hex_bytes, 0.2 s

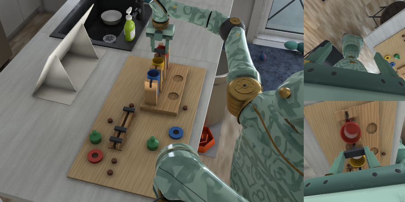R 38 875 1166, 1 100 0, 97 -1 -23, 49. L 47 686 306, 0 100 0, -40 0 92, 110. Base. Camera 1983, 0 71 70, 100 0 0

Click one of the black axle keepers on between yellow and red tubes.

8027FB86D800800800AB8800800800800800800000800800800
